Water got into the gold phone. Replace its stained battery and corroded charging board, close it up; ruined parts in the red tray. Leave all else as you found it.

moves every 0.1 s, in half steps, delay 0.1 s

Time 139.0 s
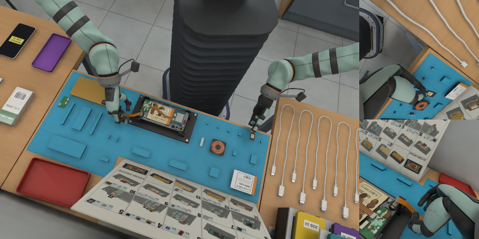C568 R469672319540591490472501404008t515525590i515554592m505536563e415585384 L571670310457506410505401491000t514465604i515456605m505462552e641593346

hold
R502502502498502498500
R502508502e504514499
R504510501498500498500e503512497
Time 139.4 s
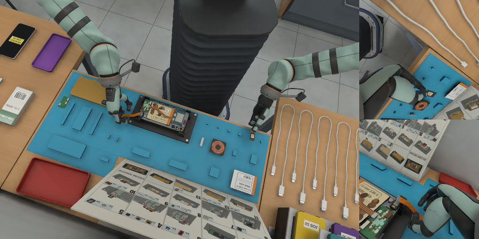C568 R470674319540591489471501404008t515525590i515554592m505536563e416587384 L571670310457506410505401491000t514465604i515456605m505462552e641593346

R506508501498500498500e504514499
R506506501e504514499
R504506499e503510497
hold
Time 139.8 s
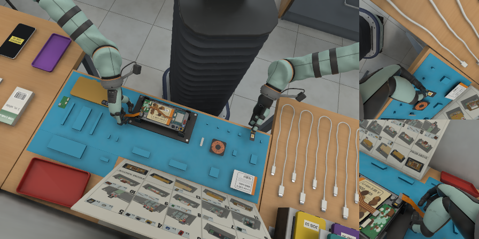C568 R471676319541590488471500404008t515525590i515554592m505536563e416589384 L571670310457506410505401491000t514465604i515456605m505462552e641593346

R502498502
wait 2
Rt500502500i500497500
Rt500505500i500495500
hold
Ri501495500
